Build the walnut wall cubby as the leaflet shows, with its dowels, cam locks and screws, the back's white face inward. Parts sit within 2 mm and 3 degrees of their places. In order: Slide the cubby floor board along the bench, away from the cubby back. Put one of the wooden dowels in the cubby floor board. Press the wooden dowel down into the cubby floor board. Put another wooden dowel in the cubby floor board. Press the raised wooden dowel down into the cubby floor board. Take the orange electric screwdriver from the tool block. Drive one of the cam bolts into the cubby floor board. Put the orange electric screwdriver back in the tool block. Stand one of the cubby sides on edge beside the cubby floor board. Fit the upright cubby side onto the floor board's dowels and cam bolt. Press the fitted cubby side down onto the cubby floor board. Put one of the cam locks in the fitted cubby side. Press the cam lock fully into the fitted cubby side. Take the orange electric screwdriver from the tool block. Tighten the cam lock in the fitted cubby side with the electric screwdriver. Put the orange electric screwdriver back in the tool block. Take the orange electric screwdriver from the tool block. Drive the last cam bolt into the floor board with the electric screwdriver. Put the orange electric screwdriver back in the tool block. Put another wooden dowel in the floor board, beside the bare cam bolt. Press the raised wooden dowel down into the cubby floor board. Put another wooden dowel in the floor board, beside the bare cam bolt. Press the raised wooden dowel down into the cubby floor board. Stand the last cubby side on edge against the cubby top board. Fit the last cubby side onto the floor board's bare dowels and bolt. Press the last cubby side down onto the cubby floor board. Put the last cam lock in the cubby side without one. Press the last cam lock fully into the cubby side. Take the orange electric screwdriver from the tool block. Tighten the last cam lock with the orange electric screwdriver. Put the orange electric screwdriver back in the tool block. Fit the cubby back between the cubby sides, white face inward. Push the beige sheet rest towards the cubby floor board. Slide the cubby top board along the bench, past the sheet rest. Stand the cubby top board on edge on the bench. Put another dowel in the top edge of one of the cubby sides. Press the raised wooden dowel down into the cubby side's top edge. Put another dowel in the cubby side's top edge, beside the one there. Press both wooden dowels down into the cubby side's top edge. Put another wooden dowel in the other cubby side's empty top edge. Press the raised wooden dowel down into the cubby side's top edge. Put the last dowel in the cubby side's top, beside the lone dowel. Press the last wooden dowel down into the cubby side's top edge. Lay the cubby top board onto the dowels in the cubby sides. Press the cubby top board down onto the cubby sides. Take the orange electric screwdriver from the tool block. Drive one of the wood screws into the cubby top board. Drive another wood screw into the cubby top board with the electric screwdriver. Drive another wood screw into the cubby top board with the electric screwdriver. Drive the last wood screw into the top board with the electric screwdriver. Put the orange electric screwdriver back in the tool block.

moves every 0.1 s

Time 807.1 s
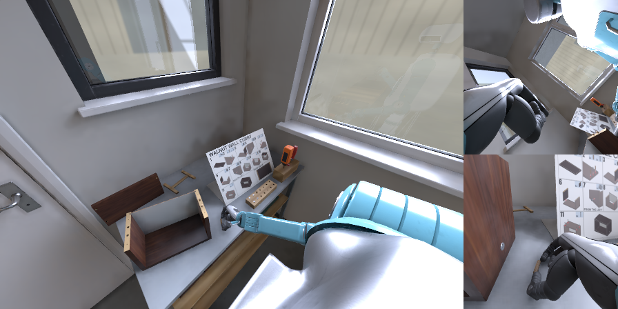C537 R487678353443582493489500599017t517524607i517566608m506544568e573607299 L416575257539551577465585461000t521456580i517452624m506456574e425609169 E456537

Rt499493500i499509500m500500503
Rt499496500m500500505
Rt500499500
Ri500501499m500500503
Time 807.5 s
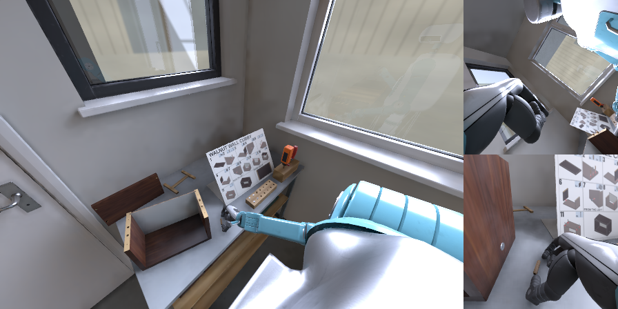C537 R487678353443582493489500599025t516519607i516574608m506544573e573607299 L416575257539551577465585461000t521456580i517452624m506456574e425609169 E456537

hold
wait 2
R500497500
R500490500
R500486500501499500500
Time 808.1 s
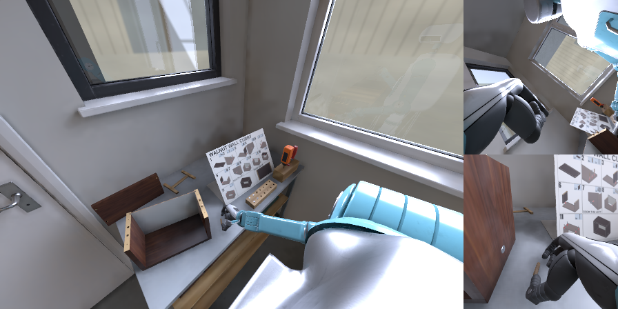C537 R487676353443582493488500599025t516519607i516574607m506544574e574606299 L416575257539551577465585461000t521456580i517452624m506456574e425609169 E456537

R500486500501497499500
R500490500502494498500
R499495501503491498500
R499499501504489498500
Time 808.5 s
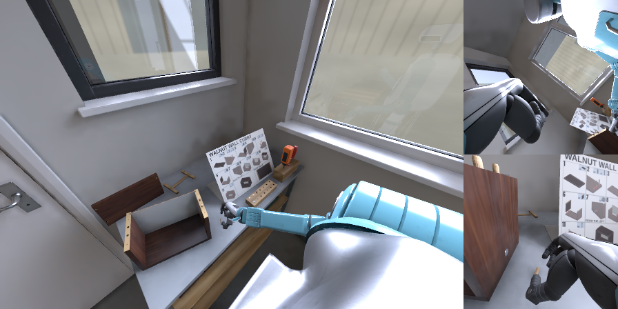C537 R487672353446584491479497598025t516519607i516574607m506544574e577603303 L416575257539551577465585461000t521456580i517452624m506456574e425609169 E456537

R500500500504489497500
R500500500504489497500
R500500500503489497500
R499500500503489497500
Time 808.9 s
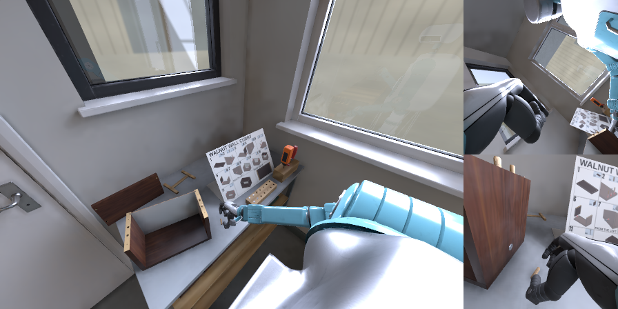C537 R487673353452587487463493593025t516519607i516574607m506544574e578599309 L416575257539551577465585461000t521456580i517452624m506456574e425609169 E456537

R499500500504488497500
R499500500504488497500
R500500500504489497500
R500500499503489497500
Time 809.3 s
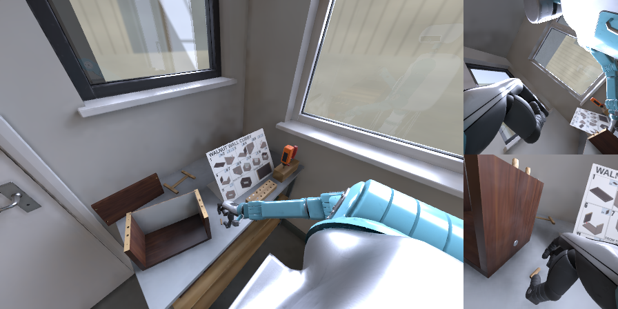C537 R487673353458589485448489585025t516519607i516574607m506544574e577594316 L416575257538551577465585461000t521456580i517452624m506456574e425609169 E456537

R499500499503489497500
R499500500504489497500
R499500500504489497500
R500500500503489497500
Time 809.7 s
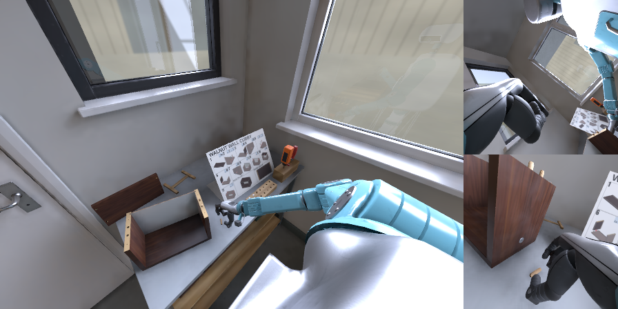C537 R487673353464592484434488574025t516519607i516574607m506544574e575590322 L416575257538551577465585461000t521456580i517452624m506456574e425609169 E456537

R500500500503489497500
R499500499504489497500
R499500499504488497500
R500500499504488497500
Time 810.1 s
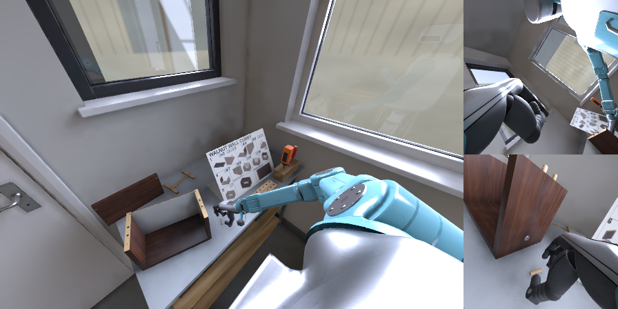C537 R487673353471594484422487562025t516519607i516574607m506544574e572585328 L416575257538551577465585461000t521456580i517452624m506456574e425609169 E456537

R500500500503489497500
R499500499503489497500
R499500500504489497500
R499500499504489497500
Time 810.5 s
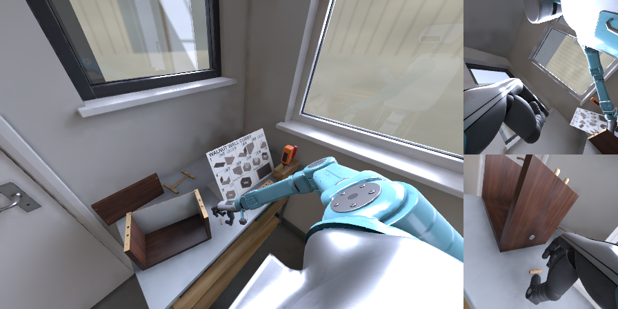C537 R487673352478596485413487547025t516519607i516574607m506544574e568580333 L416575257538551577465585461000t521456580i517452624m506456574e425609169 E456537

R500500499504489497500
R500500499504489497500
R499500499503489497500
R499500499503489497500
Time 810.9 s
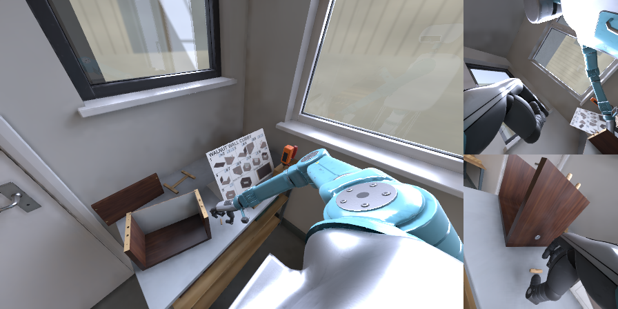C537 R487673352484598487406489532025t516519607i516574607m506544574e564576337 L416575257538551577465585461000t521456580i517452624m506456574e425609169 E456537

R499500500504489497500
R500500499504488497500
R499500499504488497500
R499500499503489496500
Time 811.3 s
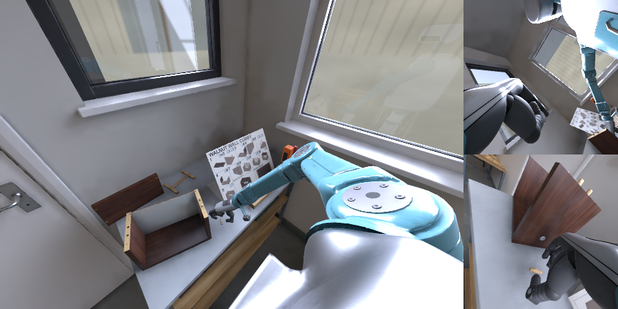C537 R487673352490599491402491515025t516519607i516574607m506544574e559573340 L416575257538551577465585461000t521456580i517452624m506456574e425609169 E456537

R499500499503489496500
R499500499504489497500
R499501499504489497500
R500501499504489497500
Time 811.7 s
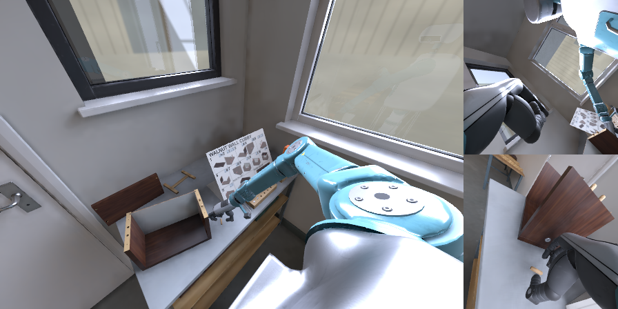C537 R487674352495600495400495501025t516519607i516574607m506544574e553570342 L416575257538551577465585461000t521456580i517452624m506456574e425609169 E456537

R499500499504489497500
R500500499503490497500
R500500499503491497500
R500500499502494498500
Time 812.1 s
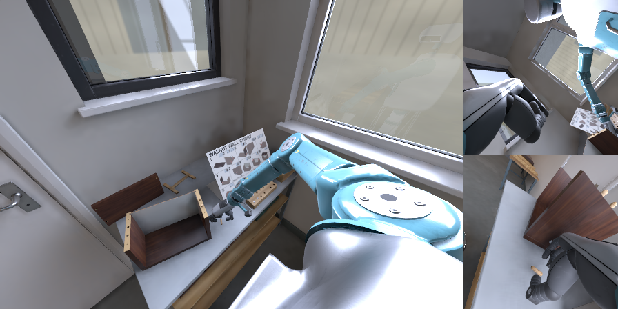C537 R487674351500600500401500485025t516519607i516574607m506544574e549567343 L416575257538551577465585461000t521456580i517452624m506456574e425609169 E456537

hold
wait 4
R499500499
hold
hold
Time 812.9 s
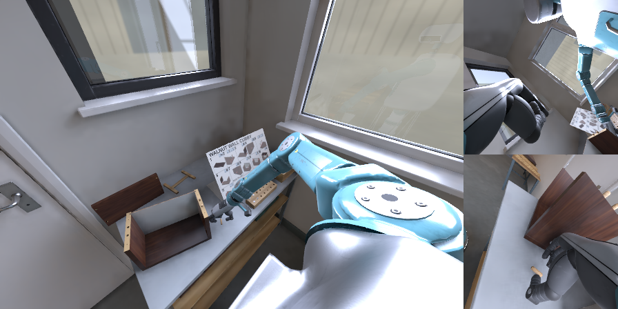C537 R487674351500600500401501484025t516519607i516574607m506544574e548567344 L416575257539551577465585461000t521456580i517452624m506456574e425609169 E456537

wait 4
R500503501500499500500t501505500i501495501
R501507501500498501500t501510500i501490501
R501509501500497501500t500506498i501494498m500500499
R501508501t500499499i500499499m500500501
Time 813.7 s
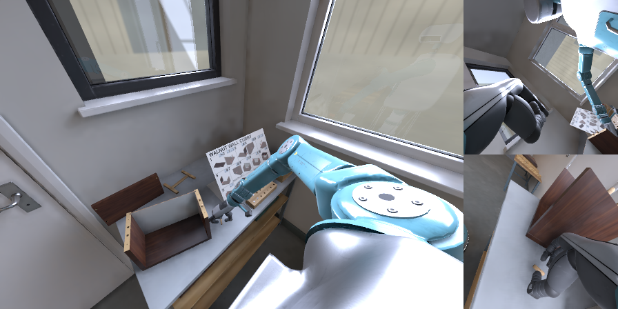C537 R487676351500600500402500481014t517527606i517567608m506544574e548569343 L416575257539551577465585461000t521456580i517452624m506456574e425609169 E456537

R500506501500499500500t500499500i500498500
R500506500t500500501
R500506500t500503501
R500505500t500503499i500497499
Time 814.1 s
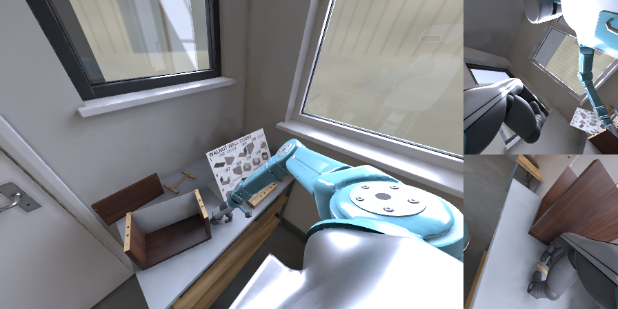C537 R487679352500600500402500480013t517526607i518565608m506544574e547572342 L416575257538551577465585461000t521456580i517452624m506456574e425609169 E456537

Rt501513495i502488494m500500497
Rt500501500i500500501m500499500
Rt500503500i500498500m500500499
Rt500496502i499506503m500500502
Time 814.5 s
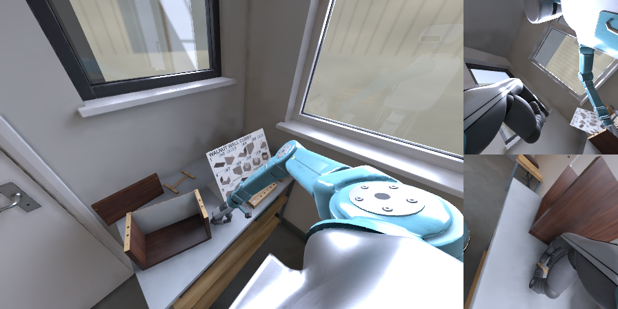C537 R487679352500600500402500480005t517532605i518561607m506543573e547572342 L416575257539551577465585461000t521456580i517452624m506456574e425609169 E456537

hold
Rm500500501
hold
R500501500i499502500
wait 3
Ri499501501
hold
hold
Rt500504501i500496501
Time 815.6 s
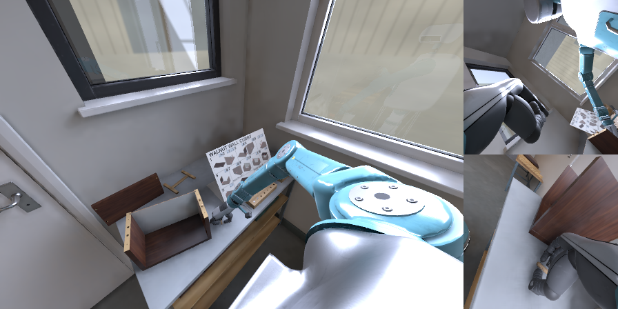C537 R487679352500600500402500480009t517530606i518564607m506543575e547573342 L416575257539551577465585461000t521456580i517452624m506456574e425609169 E456537

hold
Rt500504500i500495500
Ri501495500
Rt500502500i501495500
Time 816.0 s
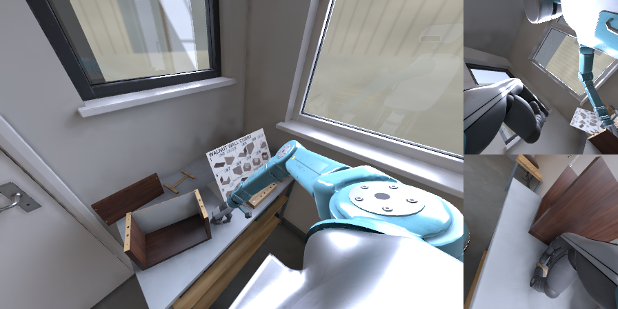C537 R487679352499600500402499480002t517534606i518559608m506543574e547572342 L416575257539551577465585461000t521456580i517452624m506456574e425609169 E456537

Ri500495500
Rt500502500i500495500
Rt500503500i500495500
Rt500499499i500499500
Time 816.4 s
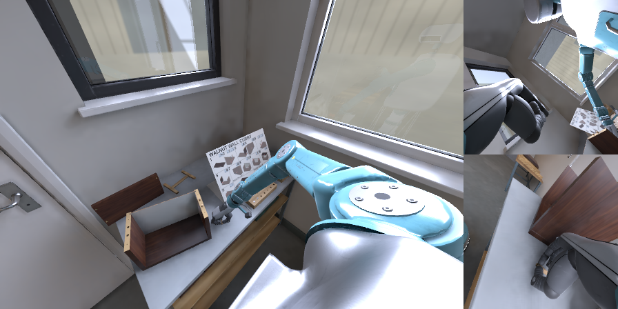C537 R487679352499600500402499480000t517536607i519555608m506543574e547572342 L416575257539551577465585461000t521456580i517452624m506456574e425609169 E456537

Rt500501499i500499499m500500499
Rt501502498i501498498m500500497
hold
Rt501503499i501497499m500500497
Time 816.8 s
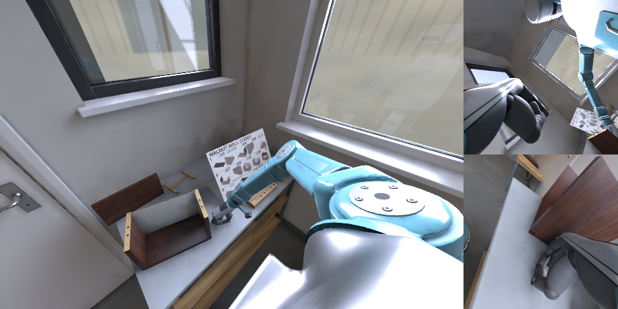C537 R487679352500600500402500480000t518536606i519554607m506543572e547572342 L416575257539551577465585461000t521456580i517452624m506456574e425609169 E456537

Ri500497499m500500497
Rm500500497
Rt500503499m500500497
Rm500500497
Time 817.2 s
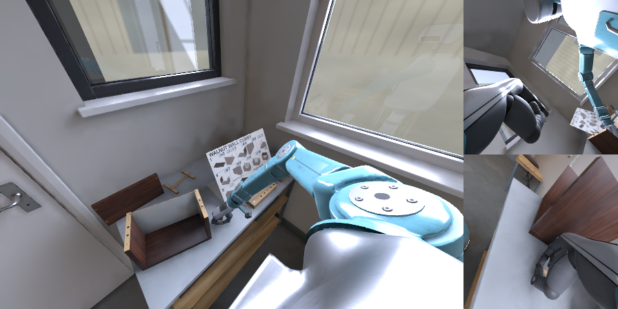C537 R487679352500600500402500480000t518536606i519554607m506543568e547572342 L416575257538551577465585461000t521456580i517452624m506456574e425609169 E456537

R500499500
R500496500m500500497
R500493501
R500492501
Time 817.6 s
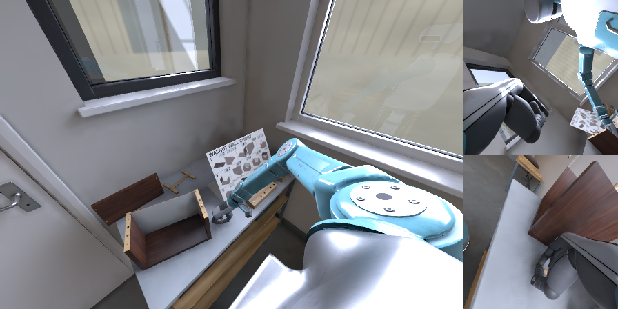C537 R487677352500600500402500480000t518536606i519554608m507544565e547571342 L416575257539551577465585461000t521456580i517452624m506456574e425609169 E456537

R499492500
R500493500
R500495501
R500498500
